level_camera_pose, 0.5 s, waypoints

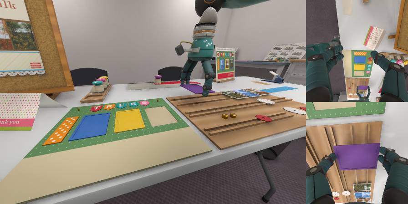R 148 99 358, -1 100 1, -25 -1 97, 101, tips 0 -59 145, 12 59 147, -12 59 147. L -361 -117 131, 0 100 0, -25 -1 97, 67, tips 0 43 146, 12 -41 146, -12 -41 146. Base. Head -14 24. Camera 928, 0 41 91, 100 0 0
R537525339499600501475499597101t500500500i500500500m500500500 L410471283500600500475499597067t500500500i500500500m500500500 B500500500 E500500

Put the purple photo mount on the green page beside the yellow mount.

R509525322500600500475500597086t500502501i500499500m500498500 L410471283500600500475499597068
